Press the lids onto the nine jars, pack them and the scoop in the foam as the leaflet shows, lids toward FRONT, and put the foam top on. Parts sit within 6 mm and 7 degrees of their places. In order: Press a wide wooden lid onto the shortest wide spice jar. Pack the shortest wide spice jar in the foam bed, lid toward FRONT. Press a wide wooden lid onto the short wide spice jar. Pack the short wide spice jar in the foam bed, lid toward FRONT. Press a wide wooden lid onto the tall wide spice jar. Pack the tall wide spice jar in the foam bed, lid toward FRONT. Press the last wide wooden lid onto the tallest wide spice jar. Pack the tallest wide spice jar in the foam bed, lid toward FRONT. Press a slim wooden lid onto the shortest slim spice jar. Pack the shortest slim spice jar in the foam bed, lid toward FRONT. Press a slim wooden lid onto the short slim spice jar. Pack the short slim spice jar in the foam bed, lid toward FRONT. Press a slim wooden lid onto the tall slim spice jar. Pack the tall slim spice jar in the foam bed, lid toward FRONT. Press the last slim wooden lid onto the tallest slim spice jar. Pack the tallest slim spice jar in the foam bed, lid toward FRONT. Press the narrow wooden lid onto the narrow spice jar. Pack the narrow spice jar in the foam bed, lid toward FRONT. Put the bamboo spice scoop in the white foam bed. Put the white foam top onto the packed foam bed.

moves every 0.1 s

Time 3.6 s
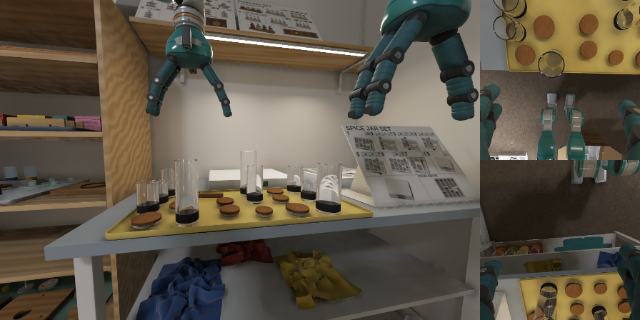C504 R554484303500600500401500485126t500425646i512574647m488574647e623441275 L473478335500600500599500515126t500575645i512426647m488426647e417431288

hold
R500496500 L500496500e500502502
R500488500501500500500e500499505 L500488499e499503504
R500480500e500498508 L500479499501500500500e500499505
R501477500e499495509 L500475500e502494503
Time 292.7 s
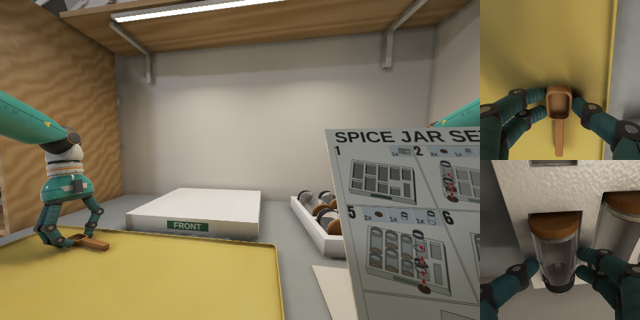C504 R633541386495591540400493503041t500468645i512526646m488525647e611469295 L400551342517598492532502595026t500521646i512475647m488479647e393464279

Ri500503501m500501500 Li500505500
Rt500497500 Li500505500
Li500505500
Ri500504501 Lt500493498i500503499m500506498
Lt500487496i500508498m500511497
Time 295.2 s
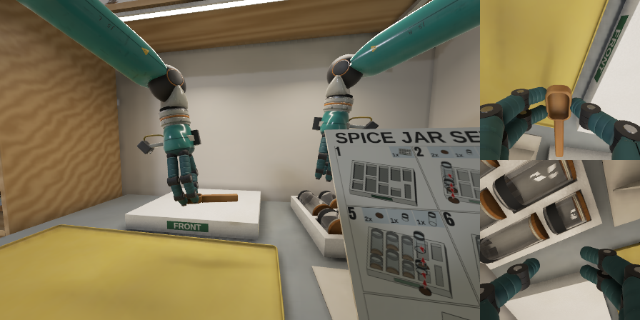C504 R549511352490599510460505409045t500469646i512530647m488530647e605437290 L475522335519598499494503600023t500519645i512478646m488479647e418434284

R441491478496476495500 L547486495500493499500
R441491478496476495500e461490519 L537488496501495499500
R441491478496477495500e457489517 L524492497500496500500
R444491479496479496500e457491515 L511497498
R449491481497481497500 L503498500
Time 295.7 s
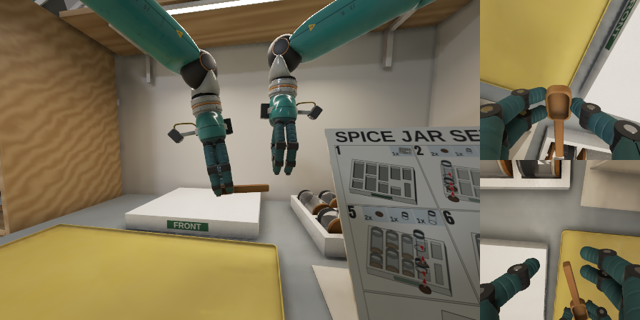C504 R517506340498600501502501400045t500469646i512530647m488530647e583431300 L490517333519598500486502599023t500519645i512478646m488479647e430430285

R461494486498486497500
R474497490498491498500
R488498496499495500500
R497500499
hold
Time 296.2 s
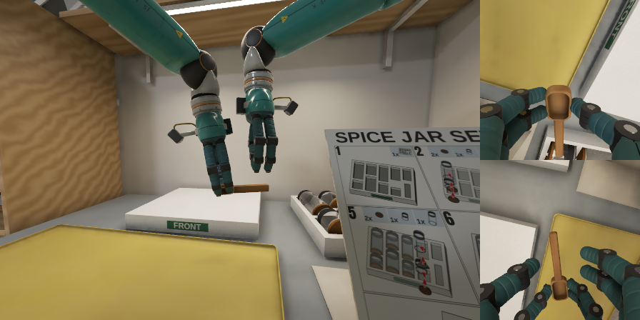C504 R508505336500600498515498401045t500469646i512530647m488530647e573430302 L490517334519598500486502599023t500519645i512478646m488479647e430430285

R500500500
R500503501t500505500i500494500m500495500
R499514504499497501500
R499525505498495502500t500505500i500494500m500495500
R500527504499497501500t500505500i500495500m500495500
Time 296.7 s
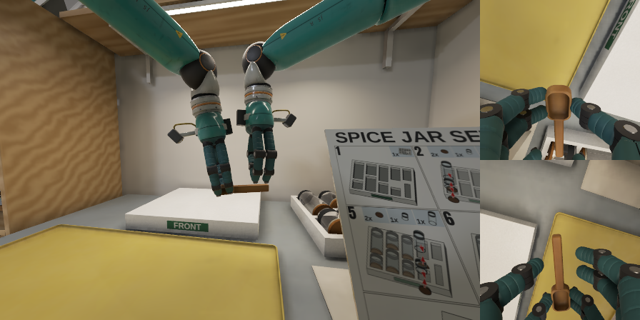C504 R507512337498600496519497402035t500474646i512525647m488525647e573434304 L489518334519598500486502599023t500519645i512478646m488479647e429430285

R500522501t500504499i500496499m500497499
R500511499t500501500i500498500m500499500
R500503500t500504499i500496499m500497499
Rt500500501i500499500m500500501
Ri500501500m500499500
Rt500504500i500496500m500496500
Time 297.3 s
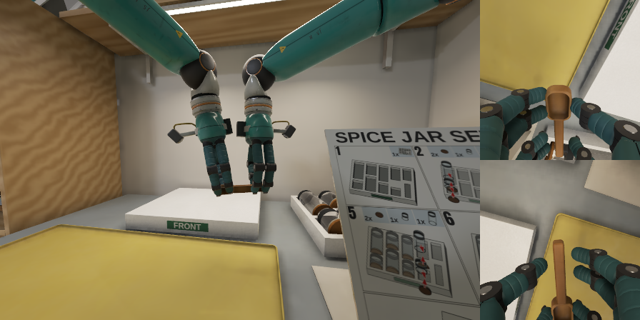C504 R507517337499600497519497402028t500477646i512521646m488523647e572437306 L489517334519598500486502599023t500519645i512478646m488479647e429430285

Rt500506500m500495500
Rm500495500
Rt500505500i500495500m500495500
Rt500505500i500496500m500495500
Rt500505500i500496500m500495500
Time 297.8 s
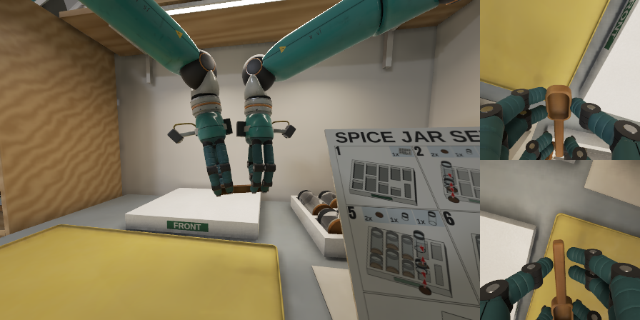C504 R507517337499600497519497402014t500484646i512515646m488516647e572437306 L489518334519598500486502599023t500519645i512478646m488479647e429430285

Rt500505500i500495500m500495500
Rt500501500m500495500
Rt500502499i500499500m500499500
Rt500509496i500495498m500495498
Rt500516493i500491496m500491496
